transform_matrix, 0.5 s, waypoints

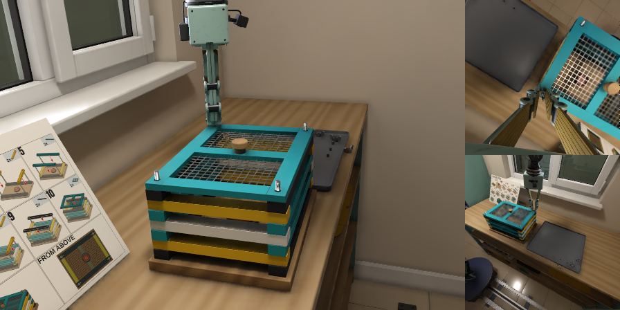R 807 -175 203, 0 0 -100, -80 60 0, 15. Base. Camera 31 433 492, 71 -60 -37, -66 -75 -5
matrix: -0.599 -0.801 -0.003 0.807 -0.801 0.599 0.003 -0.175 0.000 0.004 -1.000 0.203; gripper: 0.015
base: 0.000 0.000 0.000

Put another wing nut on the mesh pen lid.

matrix: -0.593 -0.805 -0.004 0.807 -0.805 0.593 0.002 -0.175 0.001 0.004 -1.000 0.210; gripper: 0.026
